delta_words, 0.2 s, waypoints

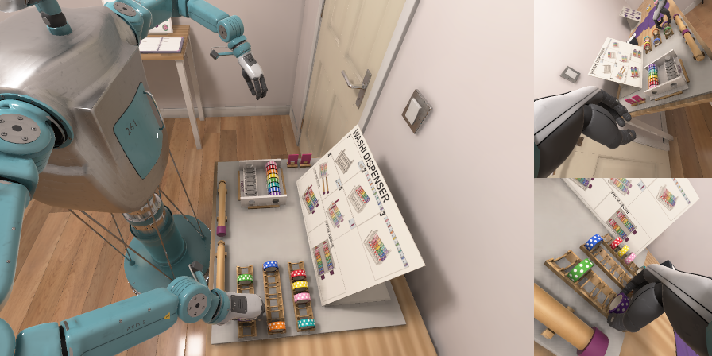R -26 723 142, 1 100 -7, 100 0 9, 23, tips 15 20 124, 15 73 125, 6 44 74. L -19 545 837, 17 99 2, -64 9 76, 16, tips 16 -31 124, 24 -62 125, 6 -62 125. Base. Camera 760, 3 78 63, 100 -4 0

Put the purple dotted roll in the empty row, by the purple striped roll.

R right 0 close 17t501513498i501488498m500500498 L right 0 open 1t500500500i500500500m500500500 B500500500
